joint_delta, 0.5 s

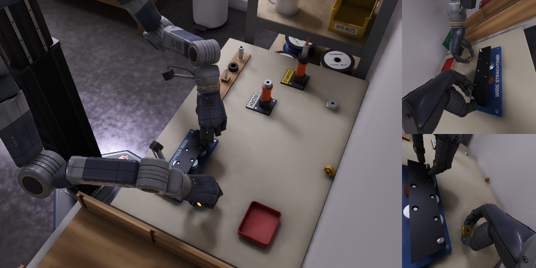R joints 17 31 -37 78 38 -71 -32, 539 -59 868, 0 0 -100, 63 78 0, 22, tips 15 27 124, 24 63 125, 6 64 125, -10 43 56, -22 42 51. L joints 57 25 -73 106 41 -76 -24, 444 105 904, 2 -2 -100, -66 75 -2, 23, tips 15 -25 125, 24 -68 126, 6 -58 126, -9 -40 66, -21 -39 59. Torso joints 636. Base. Camera 835 -479 1833, -35 50 -80, 83 55 -2

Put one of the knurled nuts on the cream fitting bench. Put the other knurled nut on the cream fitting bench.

R499501500499500500501485t501515496i499493498m500492497r500500500l501499500 L499500497493494496499490t500500500i499513499m500507500r500500500l500500499 B500500500
